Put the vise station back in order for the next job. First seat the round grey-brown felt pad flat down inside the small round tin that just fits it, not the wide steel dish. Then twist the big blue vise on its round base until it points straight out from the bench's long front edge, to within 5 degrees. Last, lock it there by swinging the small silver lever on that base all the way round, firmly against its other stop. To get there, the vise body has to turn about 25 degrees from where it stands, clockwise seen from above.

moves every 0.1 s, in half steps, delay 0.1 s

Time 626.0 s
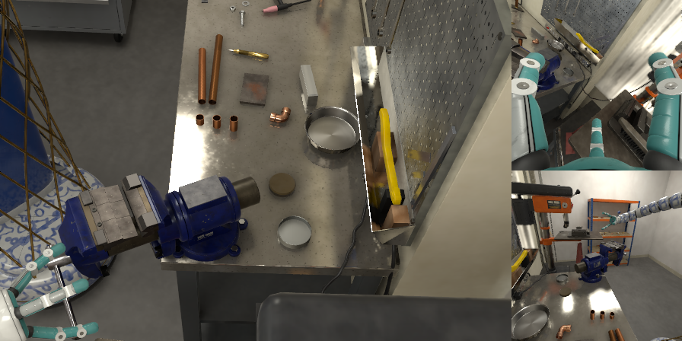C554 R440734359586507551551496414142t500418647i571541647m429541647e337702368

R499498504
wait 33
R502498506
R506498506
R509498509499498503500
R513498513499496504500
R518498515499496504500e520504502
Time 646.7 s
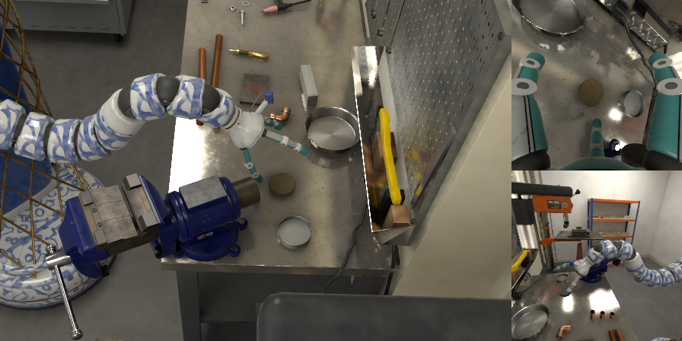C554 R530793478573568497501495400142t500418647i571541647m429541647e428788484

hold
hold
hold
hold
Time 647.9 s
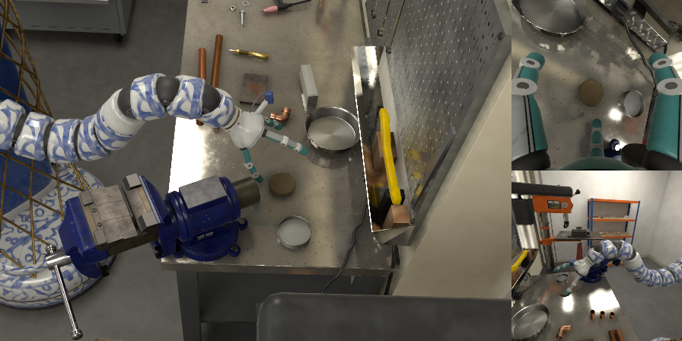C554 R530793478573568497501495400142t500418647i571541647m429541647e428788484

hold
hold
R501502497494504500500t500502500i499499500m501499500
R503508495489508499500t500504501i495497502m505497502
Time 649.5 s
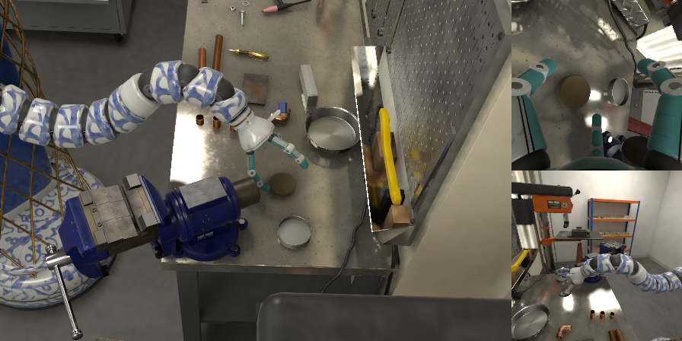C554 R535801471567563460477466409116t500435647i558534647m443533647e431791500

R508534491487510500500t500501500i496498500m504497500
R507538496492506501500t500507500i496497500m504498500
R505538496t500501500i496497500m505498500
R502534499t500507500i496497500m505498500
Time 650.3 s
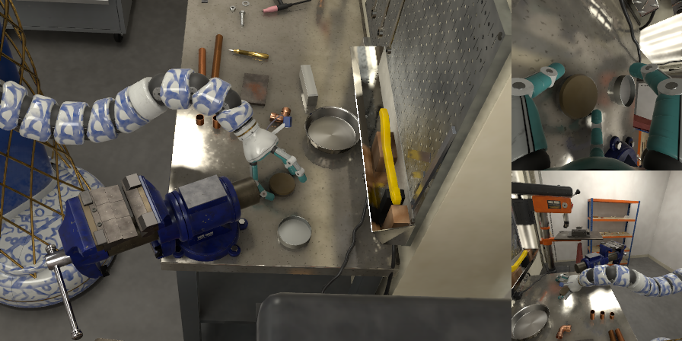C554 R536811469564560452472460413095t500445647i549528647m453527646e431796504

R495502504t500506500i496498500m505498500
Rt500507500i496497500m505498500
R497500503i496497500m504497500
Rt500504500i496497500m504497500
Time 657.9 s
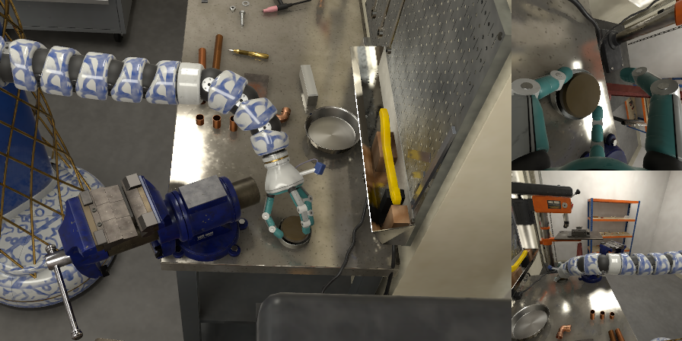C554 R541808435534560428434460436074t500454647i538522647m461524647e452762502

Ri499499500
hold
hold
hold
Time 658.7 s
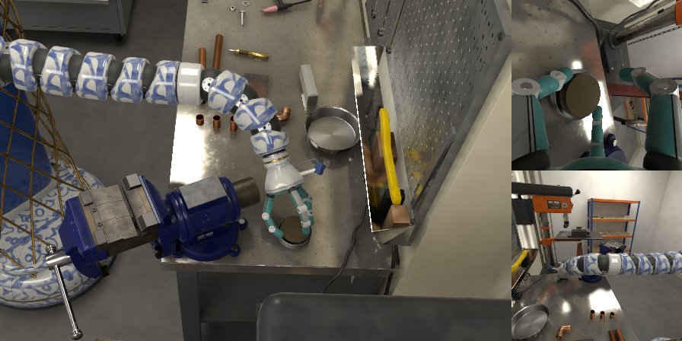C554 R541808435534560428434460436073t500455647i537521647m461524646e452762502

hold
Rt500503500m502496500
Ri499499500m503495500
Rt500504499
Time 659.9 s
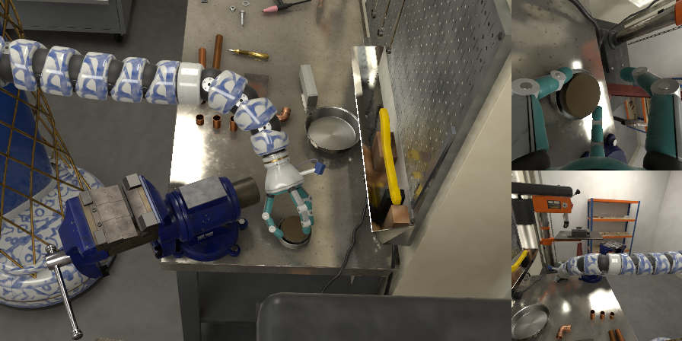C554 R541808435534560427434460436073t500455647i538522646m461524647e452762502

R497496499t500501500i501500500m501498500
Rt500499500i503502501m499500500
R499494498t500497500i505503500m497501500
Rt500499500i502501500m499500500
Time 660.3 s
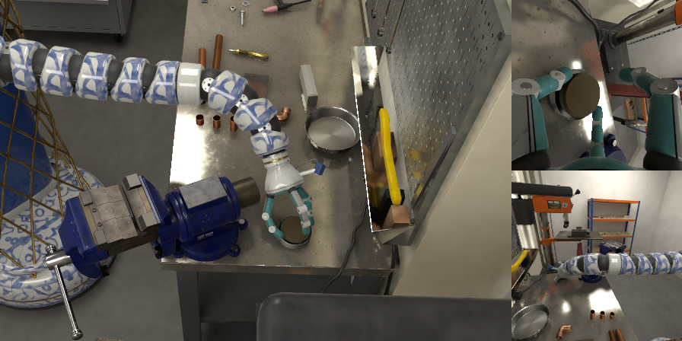C554 R541808435534560428434460436075t500454647i538522646m461524647e452762502

R499492498t500498500i503501500m498501500
Rt500494500i506503500m495503500
R497492499t500493500i507505500m494503500
R499492503t500495500i505503500
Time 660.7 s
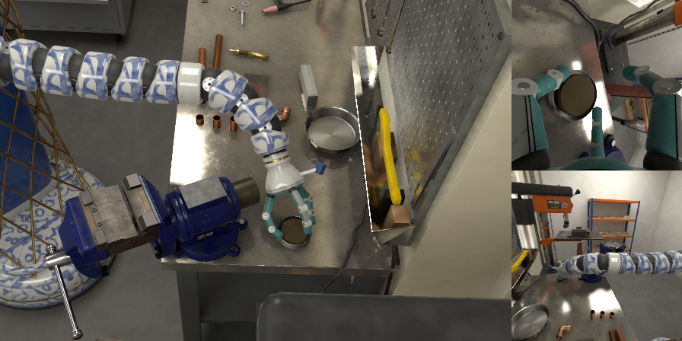C554 R541807435534560428434460436084t500449647i543524647m457526647e452761502

R497490518i503502500
R497488537t500501500i500500501m500499500e496498525
R495484561i499500500e496502544
R492482578t500505500i496498500m504497500e491506556
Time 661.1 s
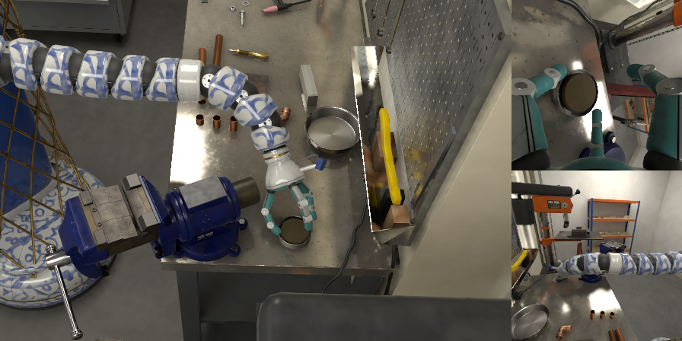C554 R541806438534560428434460436091t500446647i546527647m454527647e452761504

R489480594
R487480601500498500500i496498500m504498500
R482482605t500512499i485491498m515491498
R478486606501498502500t500510500i492495500m509495500
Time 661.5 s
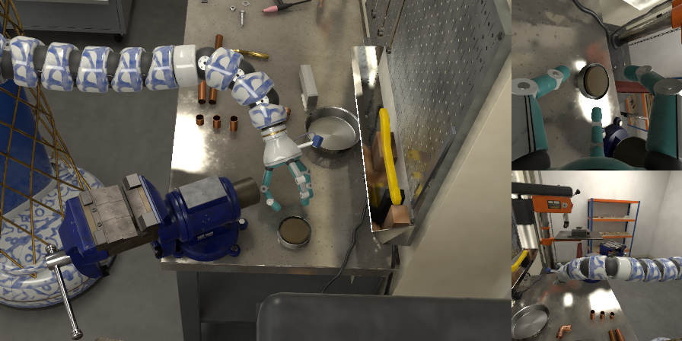C554 R540803453535560428435460435081t500451647i542525647m458524647e450763513

R474484606503498501500t500505500i497498500m503498500
R466482602t500509498i490494498m509495498
R449482589503498501500t500505500i496498500m504498500e460530558
R432482567t500512500i490495500m510495500e447536545
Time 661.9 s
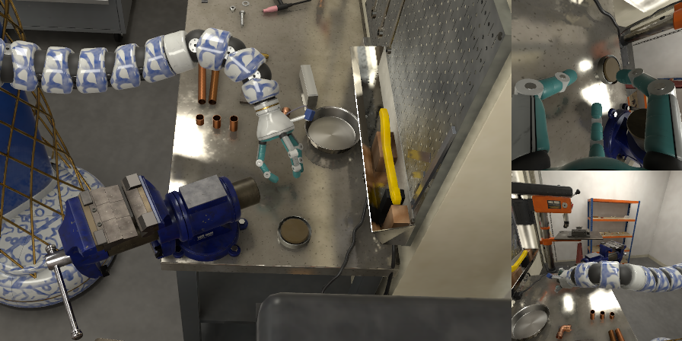C554 R536800470536562430436461433056t500463646i531518646m469518645e446769523

R416476532503498501500t500510501i492495501m508495501e439536514
R404478498501498504500t500511500i491495501m509495501e434542478
R403480467501498504500t500512500i490494500m509494500e432536442
R404480452t500505500i496498500m504498500e434530421
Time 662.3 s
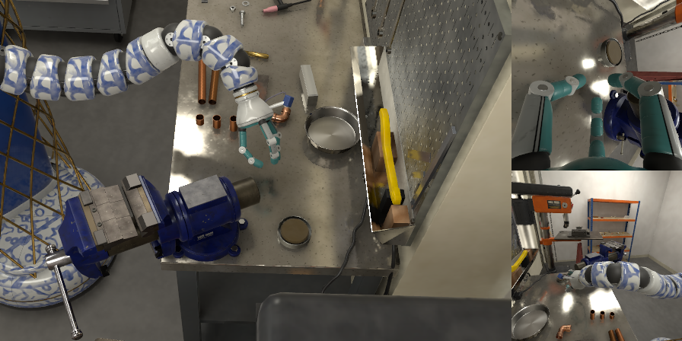C554 R523797475537563432438462431034t500476647i522513647m478513647e436776527

R411478447501500502500t500505500i495497500m505497500e436512410
R420482451t500505500i496497500m504498500e444508409
R436484458499500503500i496497500m504497500e456504420
R452488470t500505500i495497500m505497500e472504440
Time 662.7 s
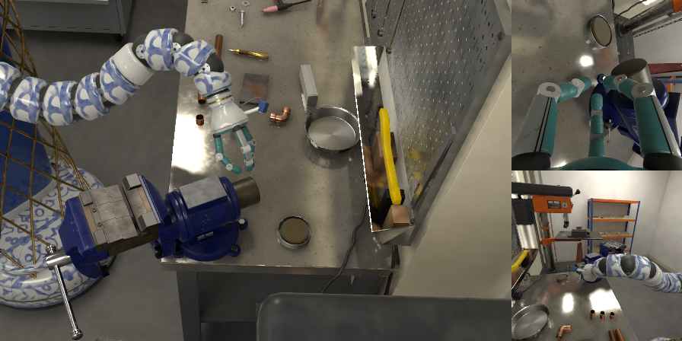C554 R508795468538564433439462430019t500484647i516509647m484509647e425781512

R468496479t500505500i495498500m504497500
R484498489501502502500t500505500i495498500m505497500
Rt500505500i495497500m505497500
Rt500505500i495497500m505497500
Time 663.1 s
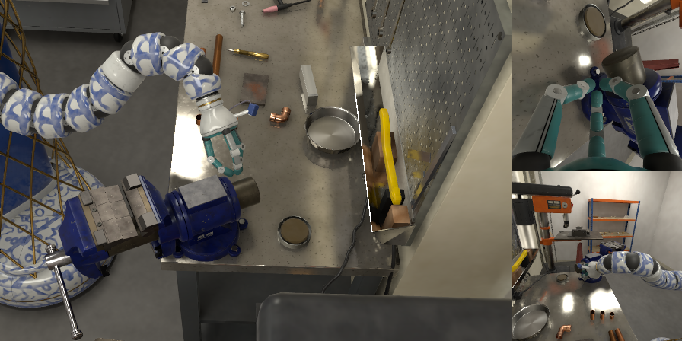C554 R504794465538564433440462430007t500490647i510506647m489506647e421782504

Rt500505500i495497500m505497500
Rt500504500i495497500m505497500
Rt500505498i494496497m506497497
Rt500506497i493496496m507496496
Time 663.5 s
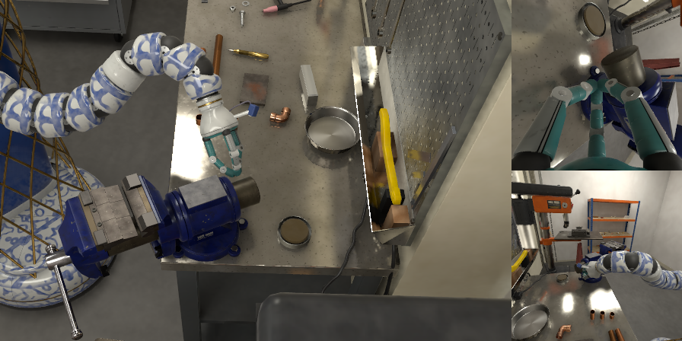C554 R504794464537564433440462430000t500493648i507504648m493504648e422782504

hold
Ri493496496
hold
hold
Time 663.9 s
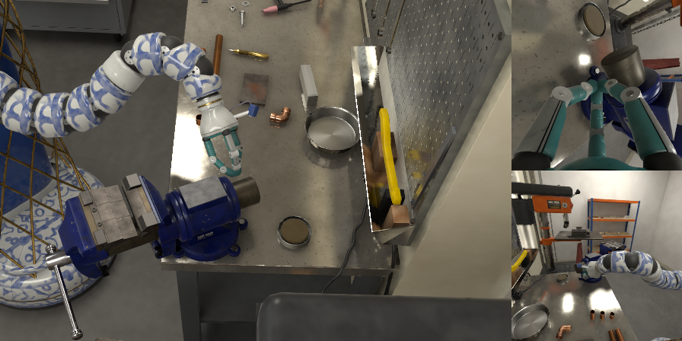C554 R504794464537564433439462430000t500494647i506504648m493504648e422782504

hold
R504498488
R509498476i494496496
R513498468
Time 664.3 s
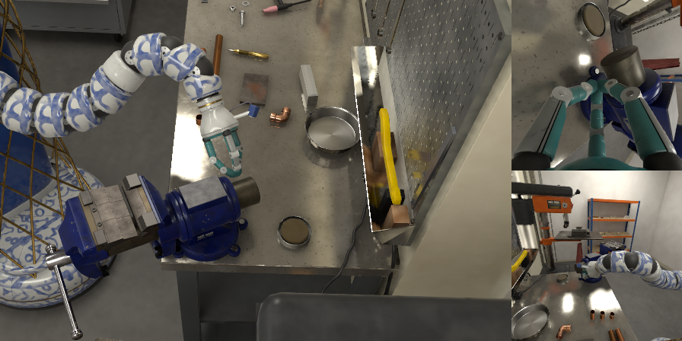C554 R504794463537564433439462430000t500494647i506504648m493504648e422782504

R511496469
R510496473m506497497
R507498477
R508500478t500505498i495497498
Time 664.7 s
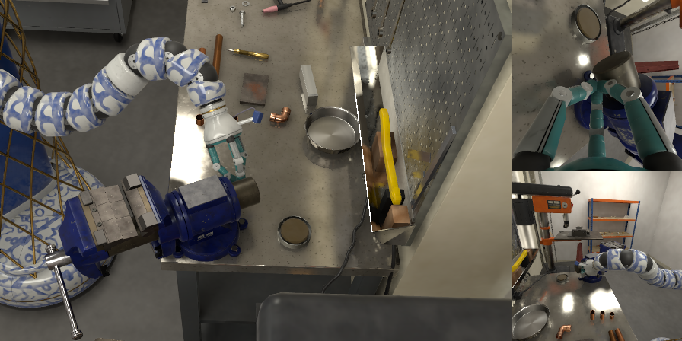C554 R506793459537564433440462430000t500493647i504504646m493504648e423780502

R509500476500502500500t500505497m507497496
R511502475500504500500t500505497i498498499
R510504473t500505497i500499500m508498496
R510506473500504500500
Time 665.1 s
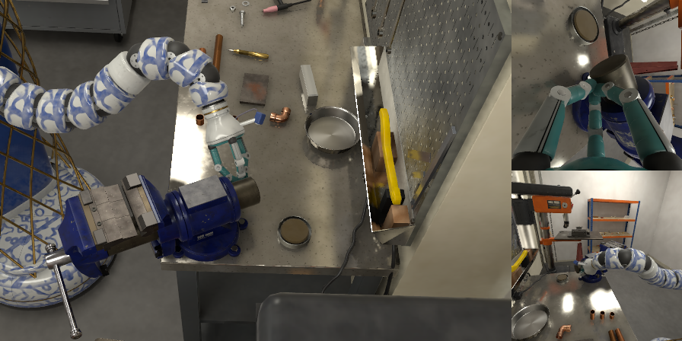C554 R507793458536564432439462431000t500491648i499502643m489502648e424779502

R511506471i503500501m509499496
R513506468500504500500t500510495i498498499m514496493
R512506466500504500500t500520488i487491490m526489482
R512506466500506500500t500528481i478486480m535484471
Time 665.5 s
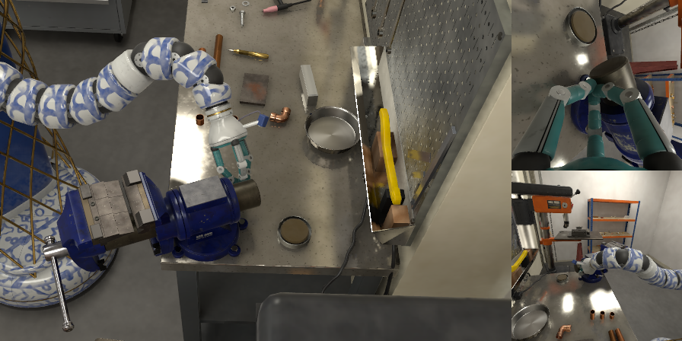C554 R509793456535564432438462432000t500491647i499502642m489501648e425778504

R511506465500508500500t500528481i478485480m536485471
R509504463500508500500t500525484i482486484m532489476
R507502464499508498500t500521488i487489490m528493482
R507500464499506498500t500517491i491491494m523496487
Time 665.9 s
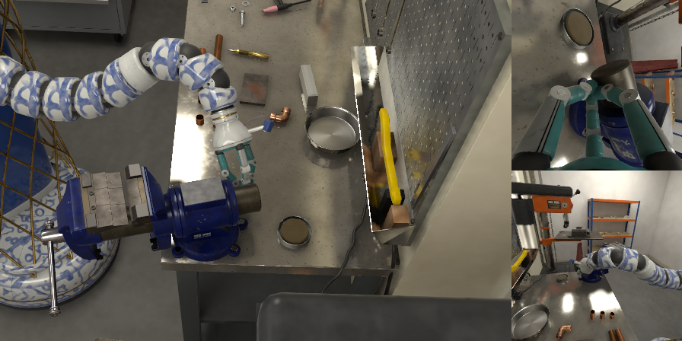C554 R511793453533564431436462434000t500493647i496502641m490496647e428776506

R507502464500508500500t500514494i496494498m519499491
R505502465t500510496i501497502m514502495
R505502465498506501500t500510496i502498502
R503502465498506501500e509486503
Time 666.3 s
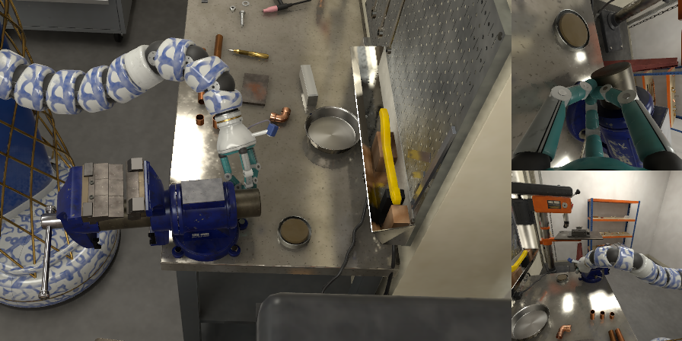C554 R512793450530565430433462436002t500492648i495501641m488496647e430773508

R502504468e509488501
R499502473499504498500e506490498
R499500477e502496493
R497500480499502498500i502498501m517502494e499500492
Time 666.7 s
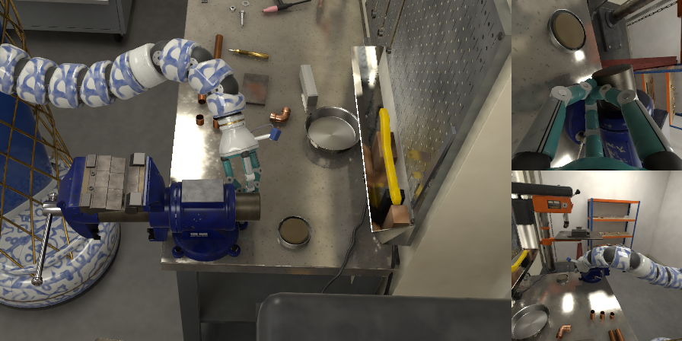C554 R513793448529564429432462438002t500491648i495500641m487496647e432771510

Rt500512494i501497500m518501493
R495500485t500513494i499497500
Rt500514493i498496499m520500491
Rt500515492i497495498m521499490
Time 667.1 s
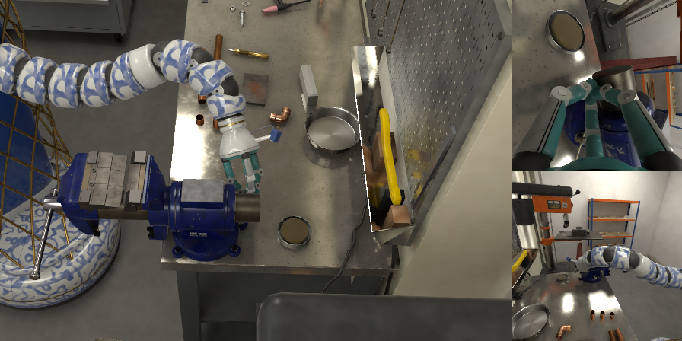C554 R513793447529564429431462438002t500491648i495500641m487496648e432771510

Rm522499490
Rt500516492i496494497m523498489
Rt500517491i495494496m524498488
Rt500513494i499497500m518501493
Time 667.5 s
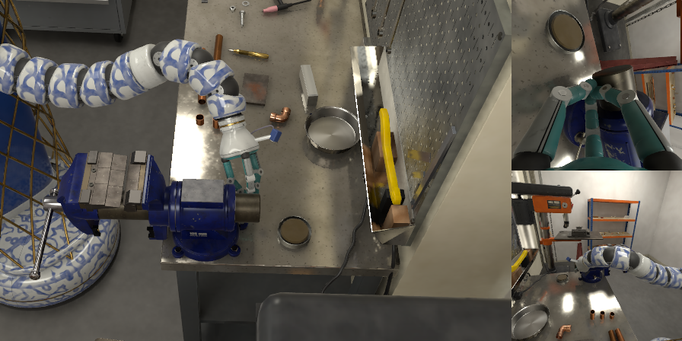C554 R513793447529564429431462438002t500492648i495500641m488496647e432771510

Rt500507497i506500503m510502497
R494500500t500505497i509501503m508503497
R494500515t500499497i514504504m502506498
R495500535t500494498i518507505m498508499
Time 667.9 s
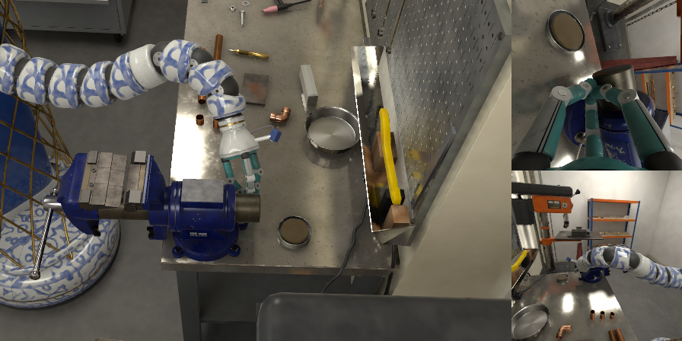C554 R513794448529564429431462438001t500491648i496501641m487497648e432771510

R497498554t500494499i519507506m496508500
R501498559i515506505m498507501
R500496551i505502501m499504500
R498498532
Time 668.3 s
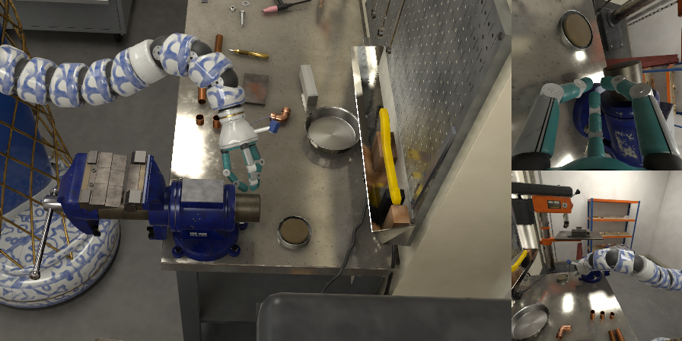C554 R513794455529564429431462438016t500485647i515508646m485506647e432773514

Ri499500500m501501500
Ri499500500
hold
R498498501i499500500
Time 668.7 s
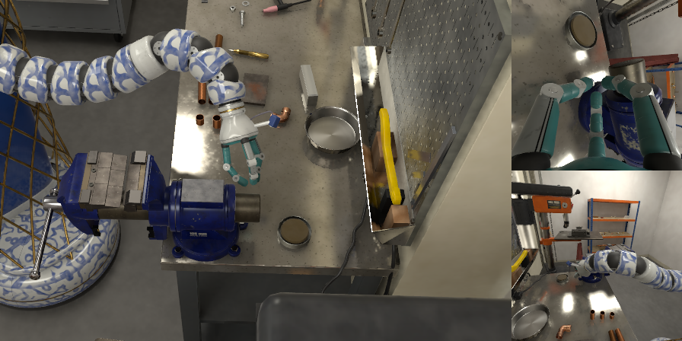C554 R513794458529564429431462438016t500485647i515508646m486507647e432773516

Ri498500501
hold
Ri499500500
R499498503
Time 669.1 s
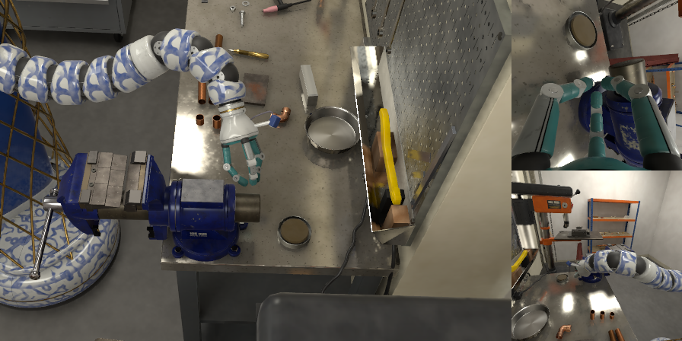C554 R513794458528564429431462438015t500485647i513508647m486507647e432773517

R499498504
R503498508498498501500
R504498513496496501500
R508496518494492502500
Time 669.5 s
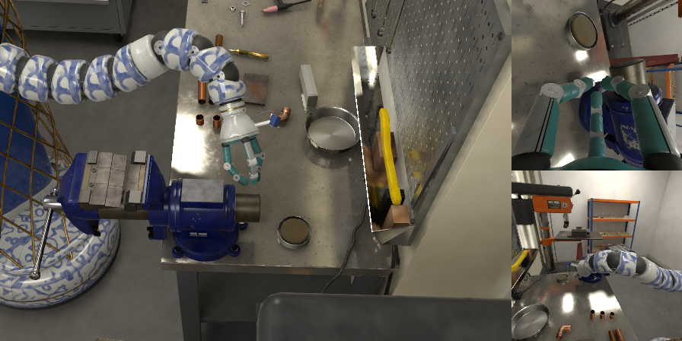C554 R513794459529564428432461438015t500485647i513508647m486507647e432772517

R510496524494490500500
R514496529492488501500e499520511
R516498535490488501500e501528515
R517498539488486502500e502530518
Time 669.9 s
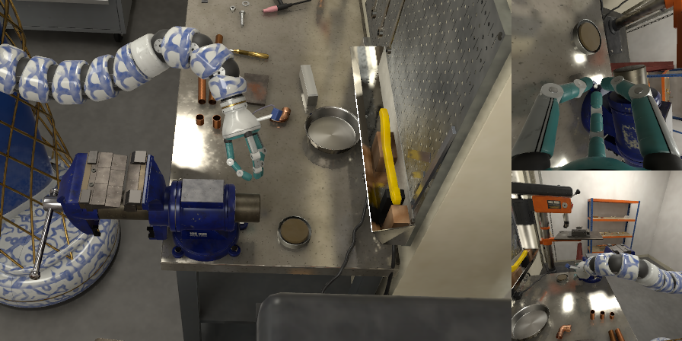C554 R516793463532561428435458436015t500485647i513508647m486507647e432774519

R517500545488484502500e498534520
R516498549488482502500e496534520
R516500556488480502500e492538522
R513502557488480502500e491540522
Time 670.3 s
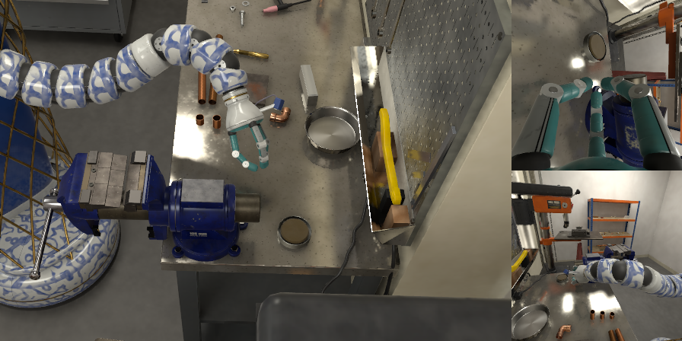C554 R519793470538557427442453433015t500485647i513508647m486507647e432779522

R510504562488480502500e488540527
R508504563487480500500e484542527
R505502566487478500500e484544528
R498502564489478499500
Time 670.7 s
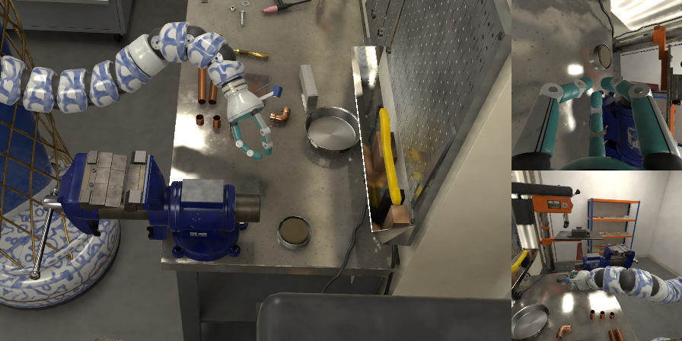C554 R521794480546552428450448431015t500485647i513508647m486507647e430785527

R492504559490480501500
R487506557492480501500
R480504555494482500500
R475504551496484499500
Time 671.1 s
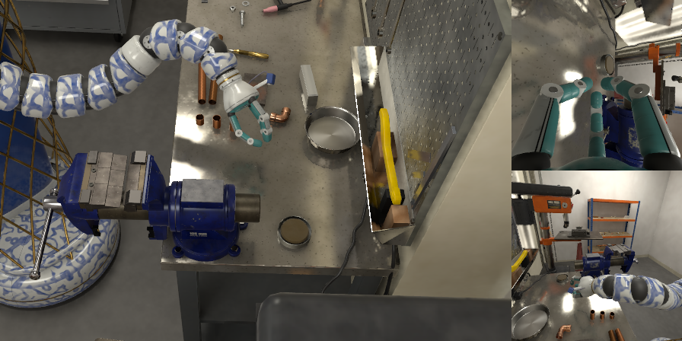C554 R521794490554549431459444428015t500485647i513508647m486507647e426792530

R470502542497486499500e470546542
R465500533497486499500e468542551
R457500523500488500500e460540549
R446498514504490499500e453534543
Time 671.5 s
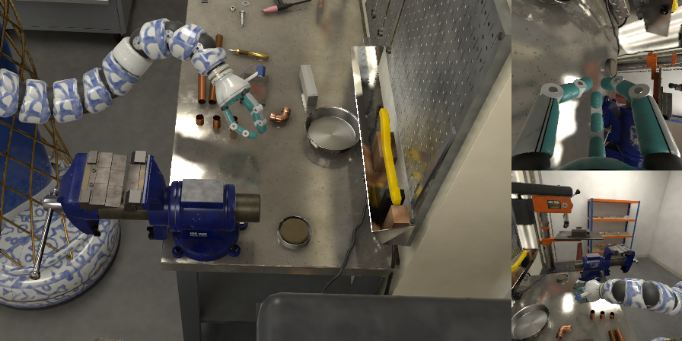C554 R517795497559547435465443426015t500485647i513508647m486507647e421798534

R439496501506492498500e450526534
R444498489506496498500e456516527
R443500481506500500500e459510522
R440504472509502501500e460506518
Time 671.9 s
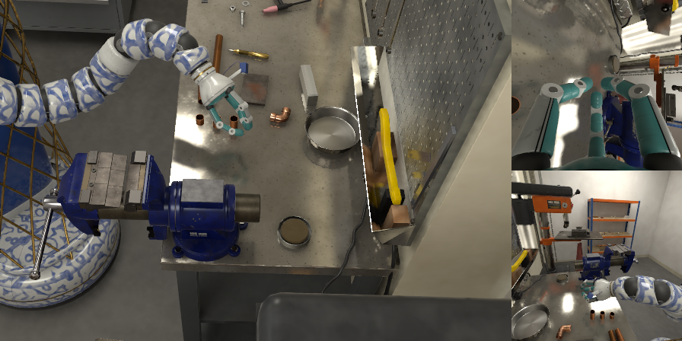C554 R508795498563549440468445423015t500485647i513508647m486507647e414803540

R437508464509504503500e460504513
R435508456511506503500e461498511
R435512450511506503500e465496508
R434516446512508504500e466492507
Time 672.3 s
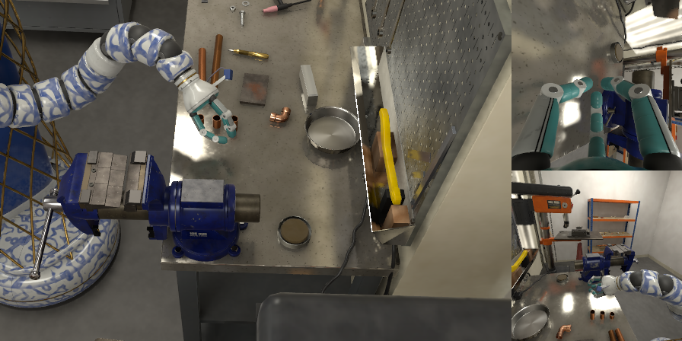C554 R498796492562553442467450420015t500485647i513508647m486507647e407804542

R432520442512510504500e470492504
R432524442513510506500e472490503
R432526442513510506500e475488500
R435526444515512506500e478486499
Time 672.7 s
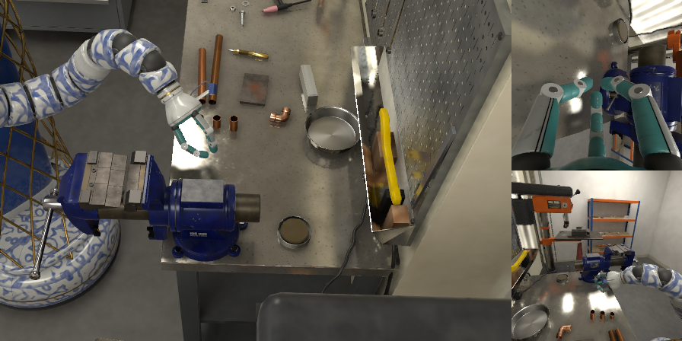C554 R487800482558558443465455418015t500485647i513508647m486507647e401803543

R438526447513512506500e480484498
R441528450513512506500e485486494
R445528455511510507500e484486497
R448528458511510507500e487488494
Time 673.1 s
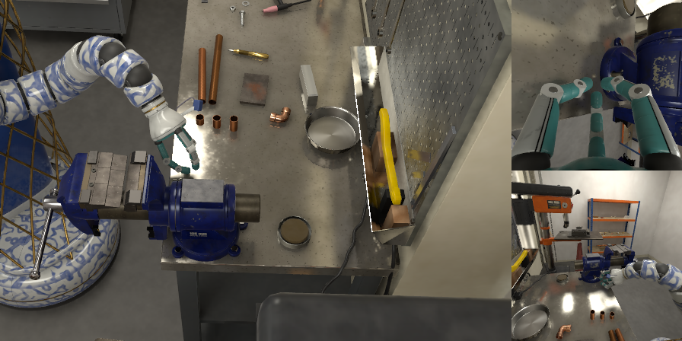C554 R477805473553564445462460417015t500485647i513508647m486507647e397800543

R452526463509508508500e488488496
R458522470508508506500e492490494
R466518475506506504500e494492496
R475514481506504504500e496494495
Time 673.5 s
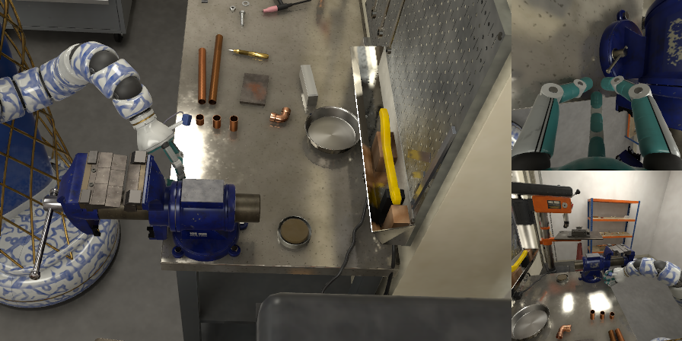C554 R469809467549569446459464416015t500485647i513508647m486507647e394799542

R481510487e497496497
R489504493503502501500
hold
hold
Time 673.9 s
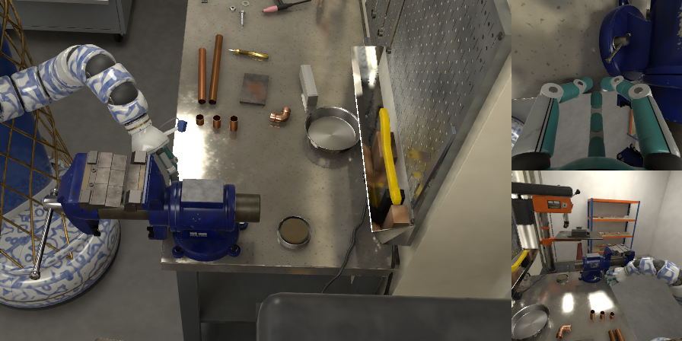C554 R466811465547571447459465416015t500485647i513508647m486507647e394798541

hold
hold
hold
R499500503
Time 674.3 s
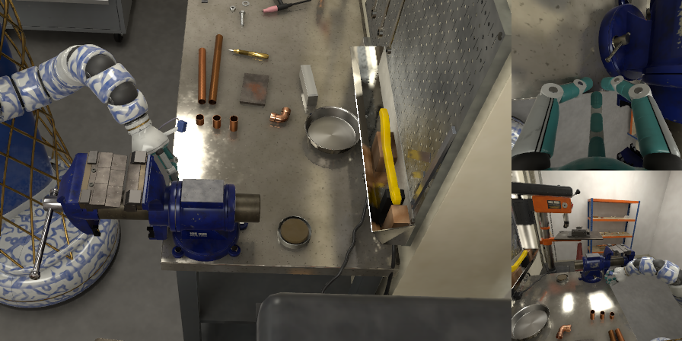C554 R466811465547571447458465416015t500485647i513508647m486507647e394798541

hold
hold
hold
hold
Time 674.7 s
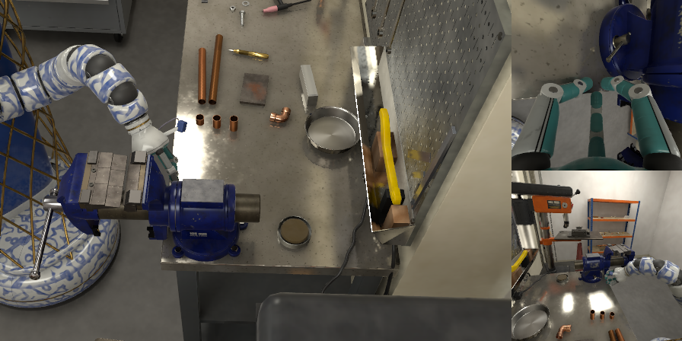C554 R466811465547571447458465416015t500485647i513508647m486507647e394798541

hold
hold
hold
hold
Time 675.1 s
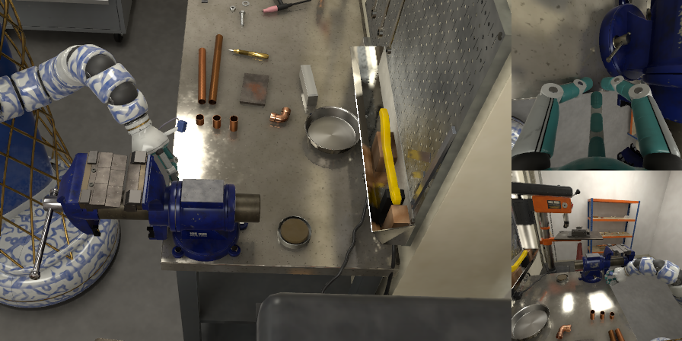C554 R466811465547571447458465416015t500485647i513508647m486507647e394798541

R511508490
R521516480500498500500
R529520473
R532516475
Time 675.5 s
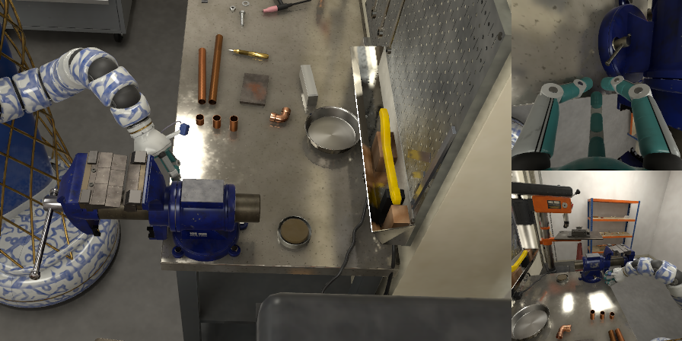C554 R468813463547571447459465416015t500485647i513508647m486507647e394798540

R531508485
R527502497
R526500515
R527498525
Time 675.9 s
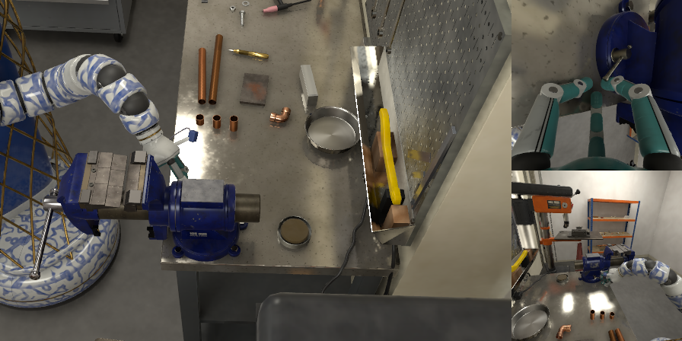C554 R473815461547571447459465416015t500485647i513508647m486507647e397799536

R531500530500506500500
R534500531500514500500
R537502530500520500500i503493500
R542502524500524500500i505492501
